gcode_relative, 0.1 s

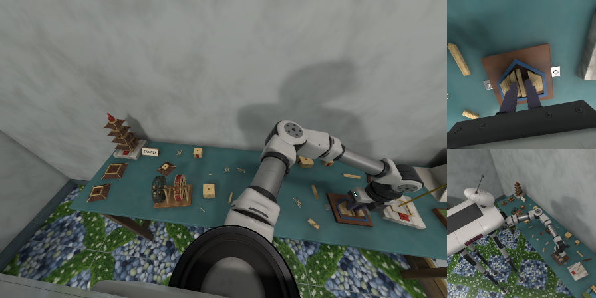R 546 -477 35, 0 0 -100, 2 -100 0, 19. Base. Camera 248 10 638, 67 9 -74, 13 -99 0

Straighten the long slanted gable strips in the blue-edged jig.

G91 G1 X0.2 Y-1.0 Z0.0
